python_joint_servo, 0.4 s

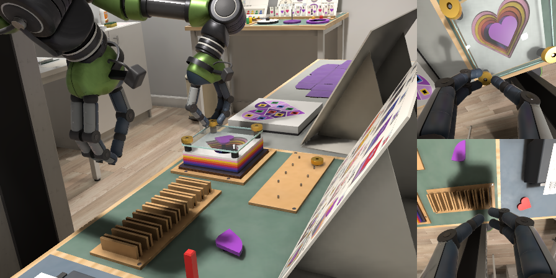R joints 5 -9 106 40 -98 91, 407 -177 172, 0 0 -100, -1 -100 0, 7, tips 0 -13 145, 12 11 146, -12 11 146. L joints 13 -11 92 30 -106 51, 342 228 77, 1 2 -100, -48 -88 -2, 14, tips 0 16 144, 12 -15 146, -12 -14 145. Torso joints 827. Base. Camera 850 -637 414, -48 80 -36, 87 49 -8
right.servo_j([0.082, -0.153, 1.842, 0.706, -1.705, 1.587])
right.gripper.move(0.007)
right.move_thumb(0.000, -0.013, 0.145)
right.move_index(0.012, 0.011, 0.146)
right.move_middle(-0.012, 0.011, 0.146)
left.servo_j([0.224, -0.191, 1.603, 0.516, -1.855, 0.884])
left.gripper.move(0.014)
left.move_thumb(0.000, 0.016, 0.144)
left.move_index(0.012, -0.015, 0.146)
left.move_middle(-0.012, -0.014, 0.145)
torso.move(0.827)
base.move(0.000, 0.000, 0.000)

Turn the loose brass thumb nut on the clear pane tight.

right.servo_j([0.083, -0.152, 1.840, 0.706, -1.704, 1.587])
right.move_thumb(0.000, -0.012, 0.145)
right.move_index(0.012, 0.010, 0.146)
right.move_middle(-0.012, 0.010, 0.146)
left.servo_j([0.180, -0.168, 1.588, 0.398, -1.951, 0.660])
left.gripper.move(0.000)
left.move_thumb(0.000, -0.008, 0.131)
left.move_index(0.012, 0.004, 0.137)
left.move_middle(-0.012, 0.005, 0.137)
